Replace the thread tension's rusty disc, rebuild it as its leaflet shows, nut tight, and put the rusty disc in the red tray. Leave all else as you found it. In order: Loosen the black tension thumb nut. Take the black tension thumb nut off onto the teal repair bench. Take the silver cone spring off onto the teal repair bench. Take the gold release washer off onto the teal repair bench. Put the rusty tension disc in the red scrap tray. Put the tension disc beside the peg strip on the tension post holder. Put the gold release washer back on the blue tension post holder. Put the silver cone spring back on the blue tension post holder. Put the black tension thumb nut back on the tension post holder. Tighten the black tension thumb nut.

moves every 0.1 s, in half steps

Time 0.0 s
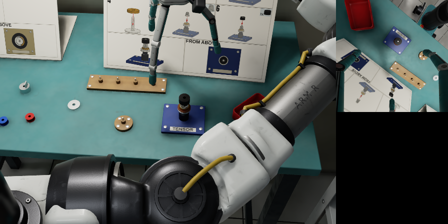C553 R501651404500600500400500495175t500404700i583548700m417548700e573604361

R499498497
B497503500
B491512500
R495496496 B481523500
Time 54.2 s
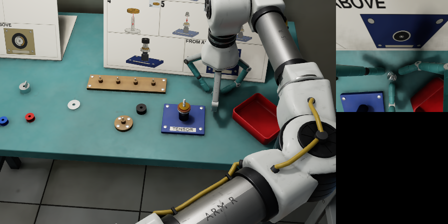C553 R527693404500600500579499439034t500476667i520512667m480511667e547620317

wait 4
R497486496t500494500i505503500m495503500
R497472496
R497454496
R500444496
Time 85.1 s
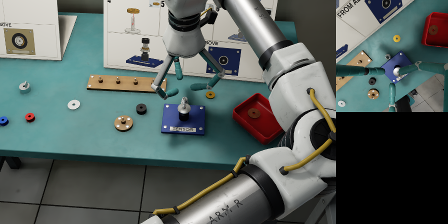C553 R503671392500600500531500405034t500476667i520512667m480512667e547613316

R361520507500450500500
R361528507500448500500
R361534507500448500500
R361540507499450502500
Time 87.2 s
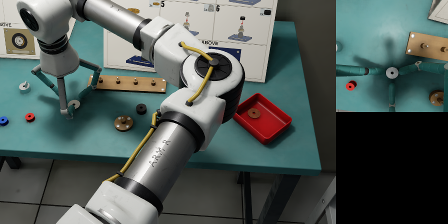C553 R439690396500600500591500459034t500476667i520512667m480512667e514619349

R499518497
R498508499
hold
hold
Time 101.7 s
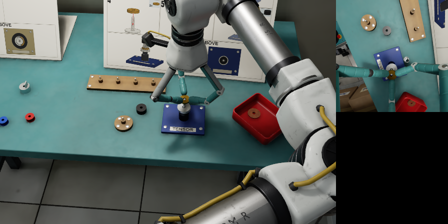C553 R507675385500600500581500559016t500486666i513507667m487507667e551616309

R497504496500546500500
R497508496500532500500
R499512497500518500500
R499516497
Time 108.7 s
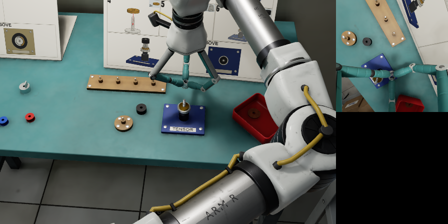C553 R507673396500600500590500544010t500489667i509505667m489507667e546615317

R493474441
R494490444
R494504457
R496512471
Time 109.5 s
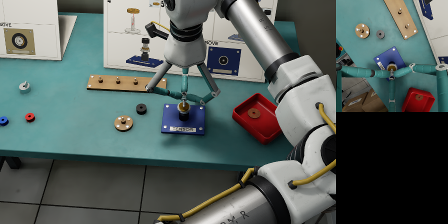C553 R506672386500600500590500544010t500489667i509505667m489507667e550616310

hold
R499500497
R499502497
R499506497
R497508496
R496510498
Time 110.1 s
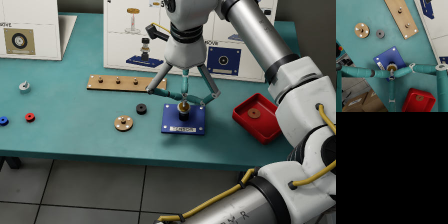C553 R507673385500600500590500544010t500489667i509505667m489507667e551616310

R496510498
R498508499
R499508497
R499510497
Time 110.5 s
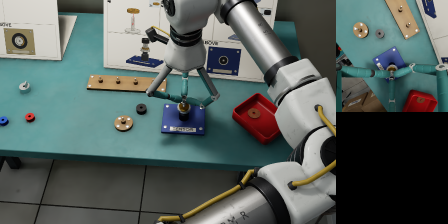C553 R506675386500600500590500544010t500489667i509505667m489507667e551617309

R499510497e501496498
R498512499
R496510498
R497510496
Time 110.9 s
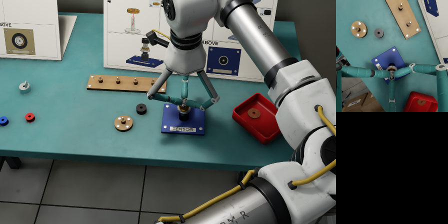C553 R507678386500600500590500544010t500489667i509505667m489507667e551616309

R497508496t500502500i497499499m504497497
Rt500501500i499500500m502499499
Rt500499500i501500500m499500500
Rt500499499i501501500m499501500
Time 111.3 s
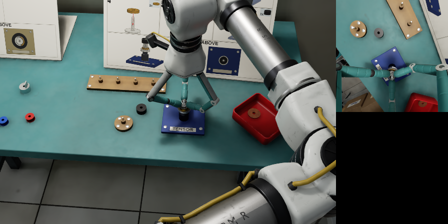C553 R506679385500600500590500544012t500488668i510506668m488507667e551616309

Rt500498499i502501500m498501500
Rt500498500i503501500m498501500
Rt500495500i505503500m496502500
Rm498501500
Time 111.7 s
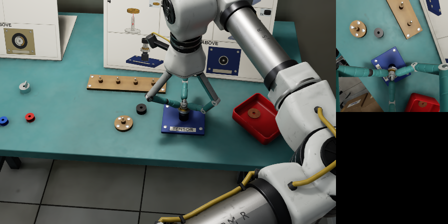C553 R506679385500600500590500544021t500484667i514508667m485509667e551616309

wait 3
Rm500500501
hold
hold
R498486499t500495501i504502500m496502500
R498472499
R496454498t500497500
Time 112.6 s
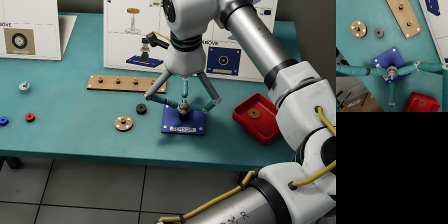C553 R507678386500600500590500544030t500478668i519511668m481511668e551616309

R494442499501494498500
R484442501501478498500
R471452506500456500500
R451472510498428499500
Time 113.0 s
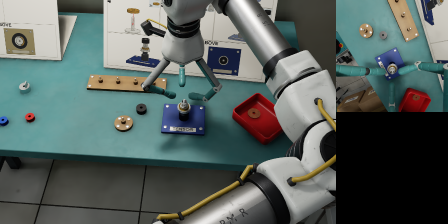C553 R505669386500600500585500552032t500478667i519511668m480511668e550614311

R433492515500404500500
R421520518500388500500
R415546520500382500500e471510546
R418570519500382500500e472518544
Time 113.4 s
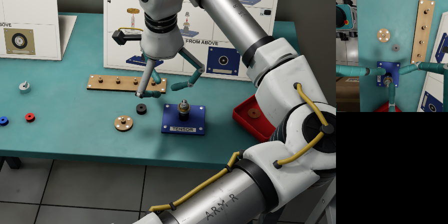C553 R493671389500600500542500591032t500478667i520511668m480511668e545614319

R423580517500390500500e475522539
R439570511500410500500
R456552508500436500500
R475528501502464501500
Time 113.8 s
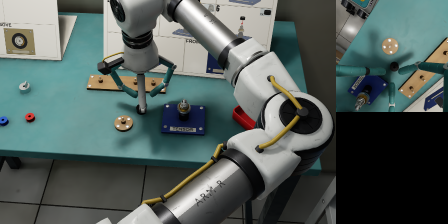C553 R483683392501600499489501599032t500478667i520511668m480511668e541617325

R487512498502482501500
hold
hold
hold
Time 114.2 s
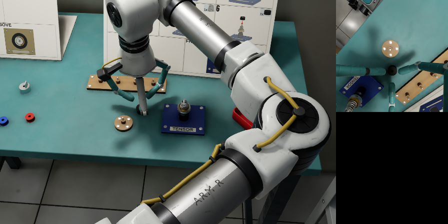C553 R481685392500600500481500598032t500478667i520511668m480511668e541618326

R498506499
R498514499
R498522499
R498526499
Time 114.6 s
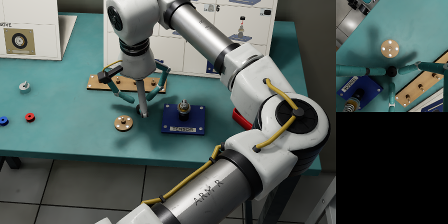C553 R481687392500600500481500598032t500478667i520511668m480511668e541619326

R498528499
R497528496
R497522496
R497514496
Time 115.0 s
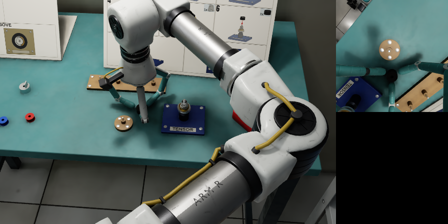C553 R481692392500600500481500598032t500478667i520511668m480511668e541621326

R498506499
hold
hold
Rt500503500i497499500m503499500
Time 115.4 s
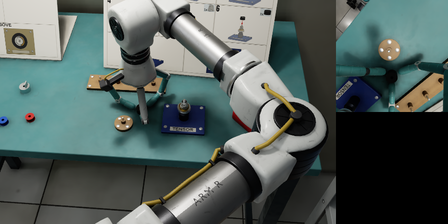C553 R481693392500600500481500598032t500478667i519511668m480511668e541621326

Rt500505500i495498500m505498500
Rt500505500i496497500m505497500
Rt500505500i496497500m504497500
Rt500501500i499499500m504497500
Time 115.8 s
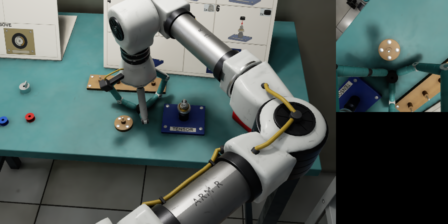C553 R481693392500600500481500598021t500483668i515509668m485509668e541621326

Rt500502498i497499498m503498498
Rt500504497i494497496m505497496
Rt500507496i492495495m507496495
hold
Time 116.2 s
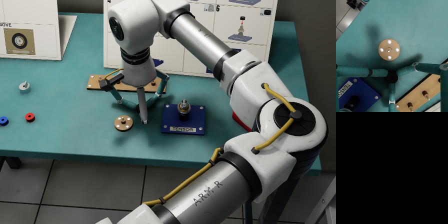C553 R481693392500600500481500598019t500484666i514508667m486508667e541621326

hold
R499484497i493496497
R499470497
R504448495
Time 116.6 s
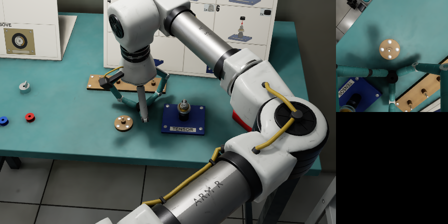C553 R482690392500600500481500598019t500484666i514508667m486508667e541621326

R512430494
R529408490
R552396485
R577400477e532468451
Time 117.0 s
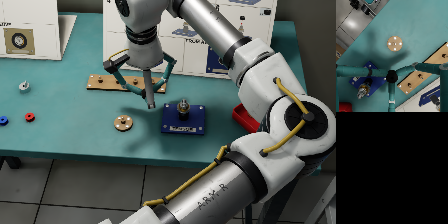C553 R487676391500600500481500598019t500484666i514508667m486508667e542617323

R593416471
R596450470498502499500
R587484475
R566510483
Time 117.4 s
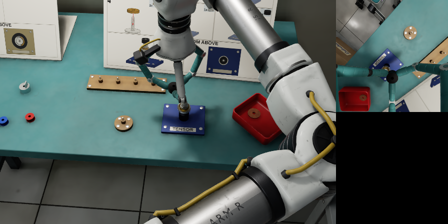C553 R503669387500600500482500598019t500484666i514508667m486508667e548614314

R544522488
R521524492
R507522494
R499514497
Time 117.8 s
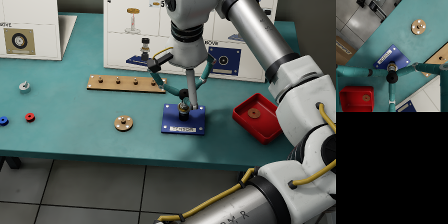C553 R507673385500600500482500598019t500484666i514508667m486508667e551615310

hold
hold
hold
R497500496
R497504496500502500500
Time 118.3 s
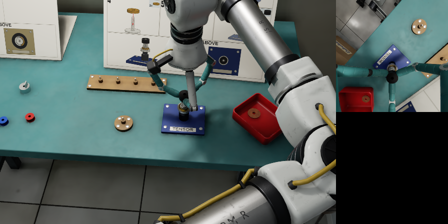C553 R507674385500600500482500598019t500484666i514508667m486508667e551616310

R497504496500516500500
R497504496502530501500
R496502498502542501500
R497502496500546500500
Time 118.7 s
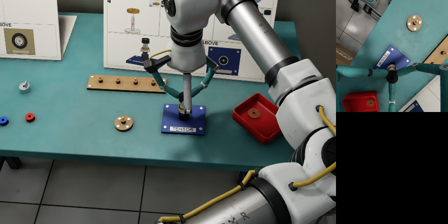C553 R507675385500600500498500600019t500484666i514508667m486508667e551616309

R496502498500548500500
R496502498500546500500
R496500498500534500500
hold
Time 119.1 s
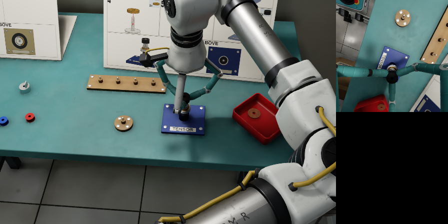C553 R507675385500600500522500598019t500484666i514508667m486508667e551617309

hold
hold
hold
R496498498501546498500t500507496i491494494m510494494
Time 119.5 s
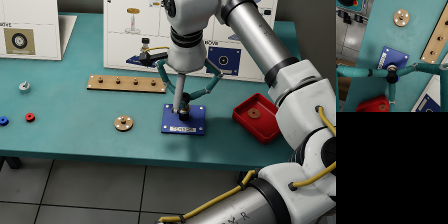C553 R507675385500600500524500597019t500484666i514508667m486508667e551617309

R496498498501592498500t500508496i490493494m511494494e502496496
R496498498500630500500
R497498496500640500500
R497498496500644500500
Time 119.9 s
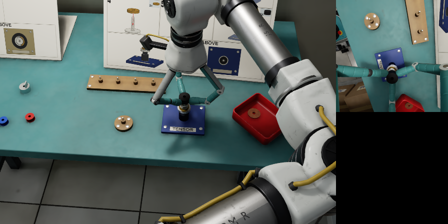C553 R507676385500600500580500560019t500485666i514508666m486508667e551616309

R497498496500644500500
R496498498500646500500e501496498
R499498497500646500500
R499498497500646500500
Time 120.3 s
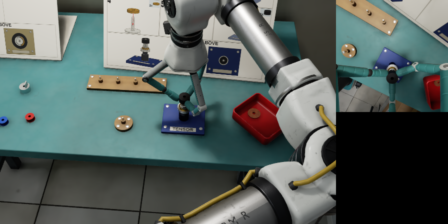C553 R507676385500600500598500482019t500485666i514508666m486509667e551616309

R499498497501646498500
R499498497501646498500
R497498496500646500500
R496498498500646500500
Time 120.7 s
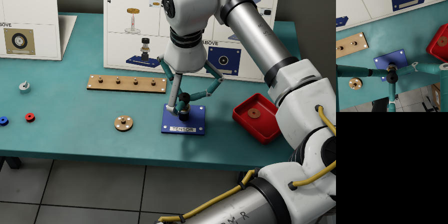C553 R507676385500600500553500415019t500484666i514508666m487508667e551616309

R497498496500644500500e501498498
R497498496500644500500
R497498496500644500500
R499498497500646500500
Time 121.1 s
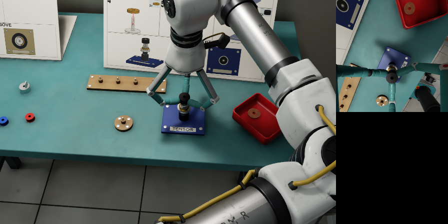C553 R507676385500600500474500403019t500484666i514508666m487508667e551616309

R499498497500646500500i489495494
R499498497501646498500e501498498
R497498496501646498500
R497498496500646500500
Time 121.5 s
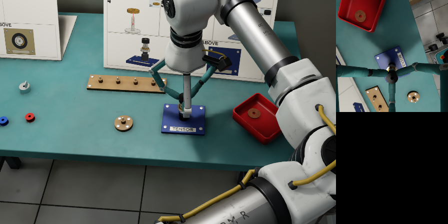C553 R507676385500600500411500454019t500484666i514508666m486508666e551616309

R497498496500646500500
R497498496500646500500
R497498496500644500500e501498498
R497498496500644500500
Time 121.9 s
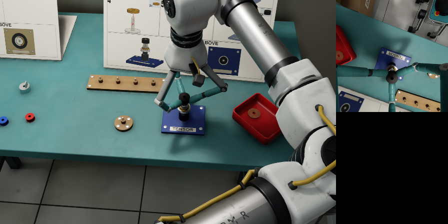C553 R507676385500600500406500534019t500484666i514508666m486508666e551616309

R497498496500636500500t500506497i492496496m508496496
R497498496500598500500t500502499i497498499m503498499
R496498498500544500500t500499500i501500500m500500501
R496498498501470498500t500499500m499500500
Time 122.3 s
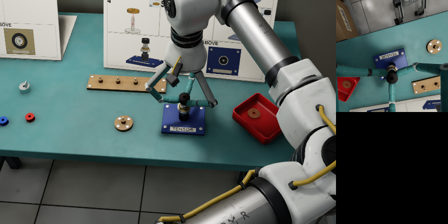C553 R507676385500600500434500575021t500483666i515509667m485509667e551616309

R496498498501412498500t500498500i502501500m499501500
R497498496501374498500t500498500i502501500m498501500e502498496
R499498497500360500500t500498500i502501500m498502500
R498496499500356500500t500498500
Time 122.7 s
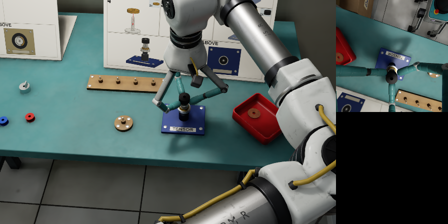C553 R507676385500600500402500518027t500480667i517510667m483510667e551616309

R498498499500354500500t500499500
R498498499500354500500i501501500
R499496497500354500500t500499501i501501501
R497496496500354500500e502498496
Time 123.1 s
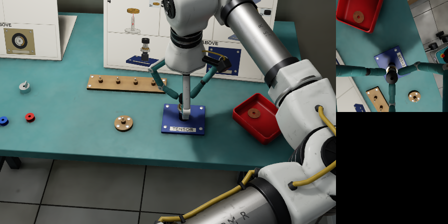C553 R507676385500600500421500439029t500479667i518511667m482511667e551616309

R497496496500354500500m499500500
R496496498500356500500
R498496499500356500500
R498498499500356500500
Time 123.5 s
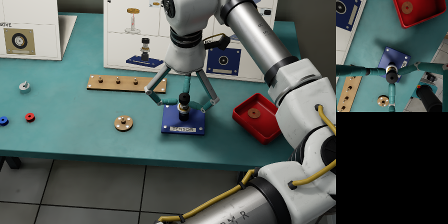C553 R507676385500600499491499400030t500479668i518511668m481511667e551616309

R499498497502354501500
R497496496502354501500e502498496
R497496496500354500500
R496496498500356500500
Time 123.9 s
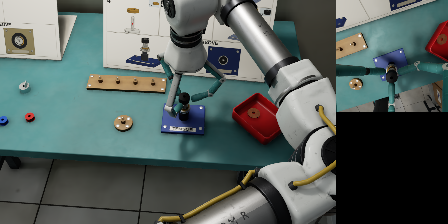C553 R507676385500600500567500426030t500479668i518511668m481511667e551616309

R498496499500356500500
R498498499500356500500
R499496497502354501500
R497498496500354500500e502498496
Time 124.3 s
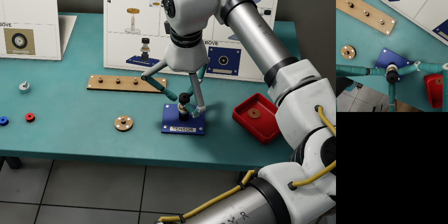C553 R507676385500600500600500499030t500479668i518511668m481511667e551617309

R499498497500354500500
R498496499500354500500
R498496499500354500500
R496496498500356500500
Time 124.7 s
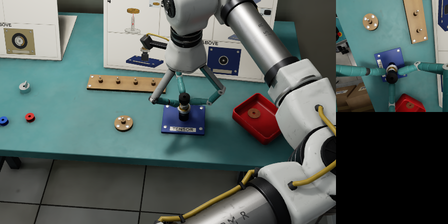C553 R507676385500600500568500573030t500479668i518511668m481511667e551616309

R497498496500356500500
R497498496500356500500e501496498
R499496497500362500500t500503500i498498500m502499500
R498496499500398500500t500505500i496497500m504498500
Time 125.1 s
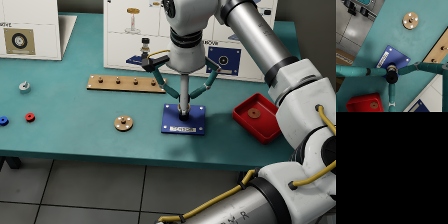C553 R507676385500600500495500600027t500481668i517510668m482510667e551616309

R499496497500440500500t500505500i496497500m504498500
Rt500505500i495498500m504498500
Rt500502499i498499499m502499499
Rt500505497i494496496m506497497
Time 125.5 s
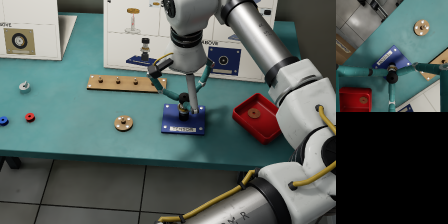C553 R507676385500600500478500598021t500484668i515509668m485509668e551616309

Rt500508494i490494493m510494494
Rt500509494i489493493m511494493
R496496498
R496496498500524500500m510494494
R496496498500568500500
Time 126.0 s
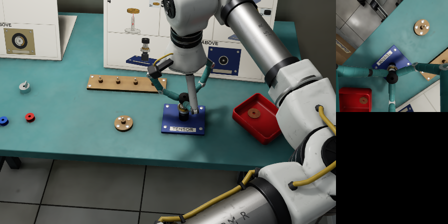C553 R507676385500600500480500598019t500485666i514508667m486508667e551616309

R496496498500610500500
R498496499500636500500
R498496499500644500500
R499496497500646500500e501498498
